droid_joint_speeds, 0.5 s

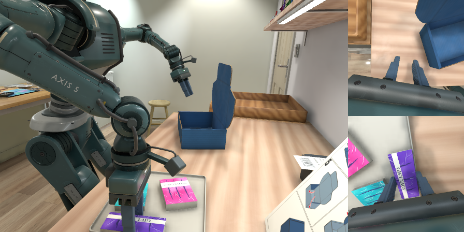R joints 58 99 -93 110 81 -56 22, 270 -503 24, 1 -1 -100, -14 -99 1, 47. L joints 107 66 -123 128 64 -51 43, 431 224 137, 42 -20 -89, -47 -88 -2, 30. Torso joints 411. Base. Camera 333 -884 345, 2 96 -28, 100 -2 2

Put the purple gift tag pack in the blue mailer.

[0.24, 0.07, 0.17, 0.29, 0.03, -0.43, 0.16, 0.61, 0.00, 0.00, 0.00, 0.00, 0.00, 0.00, 0.00, 0.73, -0.001, 0.000, 0.000, 0.000]
